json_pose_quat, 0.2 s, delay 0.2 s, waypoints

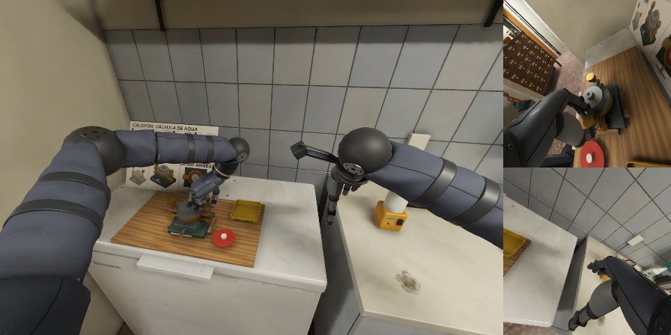R 561 5 221, 0 0 -100, 100 0 0, 96, tips 15 -12 123, 21 106 124, 4 106 125, -13 107 122, -28 104 102. L 524 370 114, 0 1 -100, 60 -80 -1, 19, tips 15 -29 124, 24 -63 125, 6 -63 125, -10 -43 56, -22 -42 51. Base. Camera 133 37 555, 78 35 -52, 40 -92 0
{"right": {"position": [0.561, 0.005, 0.221], "rotation": [0.000, -0.707, -0.707, 0.000], "gripper": 0.096, "thumb": [0.015, -0.012, 0.123], "index": [0.021, 0.106, 0.124], "middle": [0.004, 0.106, 0.125], "ring": [-0.013, 0.107, 0.122], "little": [-0.028, 0.104, 0.102]}, "left": {"position": [0.524, 0.370, 0.114], "rotation": [0.004, -0.948, -0.318, 0.001], "gripper": 0.019, "thumb": [0.015, -0.029, 0.124], "index": [0.024, -0.063, 0.125], "middle": [0.006, -0.063, 0.125], "ring": [-0.010, -0.043, 0.056], "little": [-0.022, -0.042, 0.051]}, "base": [0.000, 0.000, 0.000]}

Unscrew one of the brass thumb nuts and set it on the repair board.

{"right": {"position": [0.561, 0.005, 0.222]}, "left": {"position": [0.523, 0.370, 0.117], "rotation": [0.002, -0.968, -0.251, 0.002], "gripper": 0.021, "thumb": [0.015, -0.028, 0.124], "index": [0.024, -0.065, 0.125], "middle": [0.006, -0.065, 0.125], "ring": [-0.010, -0.043, 0.055], "little": [-0.021, -0.041, 0.052]}}
